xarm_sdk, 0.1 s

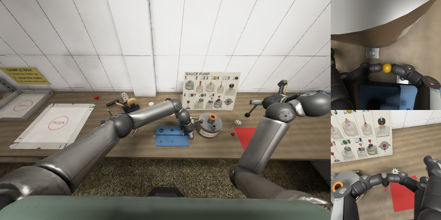R 543 -479 1148, 71 -10 -69, -10 -99 4, 4, tips 0 -14 129, 23 78 145, 0 8 131, -23 78 145. L 526 -185 864, 7 -40 -91, -100 1 -8, 14, tips 0 18 128, 23 -96 134, 0 -14 130, -23 -98 133. Base. Camera 133 -1 1560, 65 1 -76, 1 -100 0
right.set_servo_cartesian([542.6, -478.9, 1147.9, 176.8, -46.1, -3.3])
right.set_gripper_position(26)
right.move_thumb(0.0, -13.8, 128.6)
right.move_index(23.0, 78.1, 145.0)
right.move_middle(0.0, 7.8, 130.5)
right.move_ring(-23.0, 78.1, 144.9)
left.set_servo_cartesian([525.6, -185.3, 863.6, -175.3, -23.5, -92.5])
left.set_gripper_position(92)
left.move_thumb(0.0, 17.8, 128.4)
left.move_index(23.0, -96.5, 134.2)
left.move_middle(0.0, -13.5, 130.1)
left.move_ring(-23.0, -98.1, 132.8)
base.move(0.0, 0.0, 0.0)

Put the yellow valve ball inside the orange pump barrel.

right.set_servo_cartesian([542.5, -478.9, 1148.1, 176.8, -46.1, -3.3])
right.set_gripper_position(0)
right.move_thumb(0.0, 0.2, 119.2)
right.move_index(23.0, 78.0, 145.0)
right.move_middle(0.0, -13.8, 114.7)
right.move_ring(-23.0, 78.1, 145.0)
left.set_servo_cartesian([524.7, -185.4, 868.6, -175.4, -23.5, -92.5])
left.set_gripper_position(1)
left.move_thumb(0.0, 14.1, 126.7)
left.move_index(23.0, -89.5, 139.2)
left.move_middle(0.0, -7.9, 127.2)
left.move_ring(-23.0, -92.8, 137.1)
base.move(0.0, -0.1, 0.0)
